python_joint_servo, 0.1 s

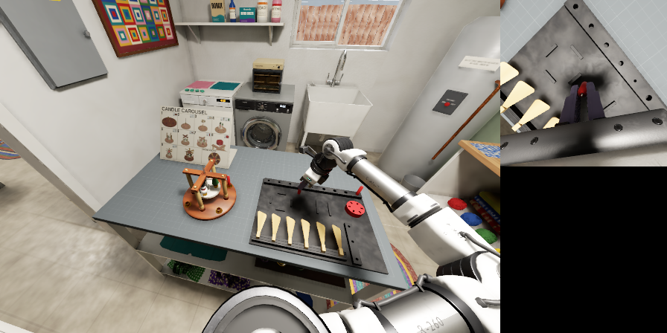R joints 70 91 -87 105 -80 77 -28, 742 -90 937, 14 26 -95, 88 -47 0, 11. Torso joints 640. Base. Camera 252 18 1440, 73 16 -66, 21 -98 0
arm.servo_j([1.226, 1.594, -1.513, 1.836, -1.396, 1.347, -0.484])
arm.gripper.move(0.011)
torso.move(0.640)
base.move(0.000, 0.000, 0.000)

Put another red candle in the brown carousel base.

arm.servo_j([1.193, 1.585, -1.515, 1.991, -1.462, 1.312, -0.231])
arm.gripper.move(0.000)
torso.move(0.644)
